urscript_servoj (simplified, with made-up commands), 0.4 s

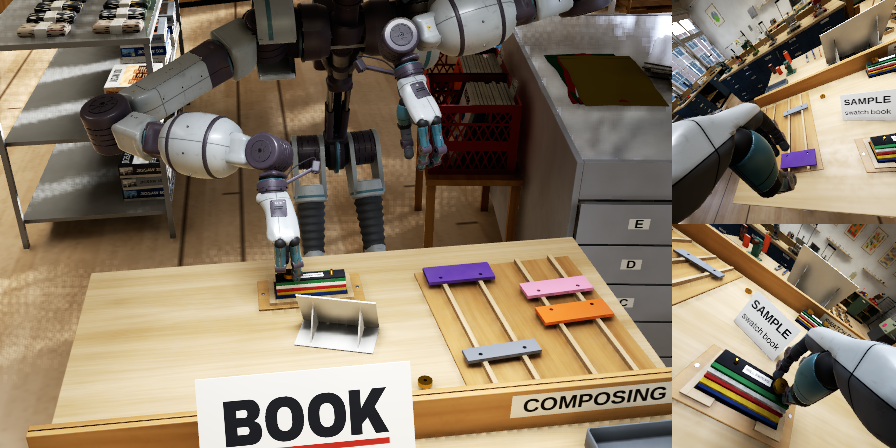R joints 86 59 -71 118 -136 75 -116, 698 -238 74, 0 0 -100, 100 -5 0, 0, tips 6 45 154, 37 72 155, 9 55 87. L joints 139 38 -105 128 72 -90 109, 601 63 269, 0 -1 -100, -94 -34 0, 38, tips 21 -29 153, 30 -87 155, 6 -87 155. Torso joints 486. Base. Camera 2136 -360 1022, -85 14 -50, 17 99 -2
right: servoj([1.4970, 1.0296, -1.2344, 2.0676, -2.3751, 1.3052, -2.0326])
right: rq_move(255)
right: set_thumb([0.006, 0.045, 0.154])
right: set_index([0.037, 0.072, 0.155])
right: set_middle([0.009, 0.055, 0.087])
left: servoj([2.4216, 0.6584, -1.8274, 2.2365, 1.2625, -1.5771, 1.9081])
left: rq_move(173)
left: set_thumb([0.021, -0.029, 0.153])
left: set_index([0.030, -0.087, 0.155])
left: set_middle([0.006, -0.087, 0.155])
set_torso([0.486])
set_base([0.000, 0.000, 0.0000])

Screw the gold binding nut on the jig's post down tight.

right: servoj([1.4974, 1.0294, -1.2349, 2.0685, -2.3750, 1.3069, -2.0324])
right: set_thumb([0.023, 0.052, 0.150])
right: set_index([0.028, 0.065, 0.151])
left: servoj([2.4220, 0.6591, -1.8272, 2.2375, 1.2626, -1.5773, 1.9084])
left: rq_move(172)
left: set_index([0.030, -0.088, 0.155])
set_base([0.000, 0.000, 0.0001])
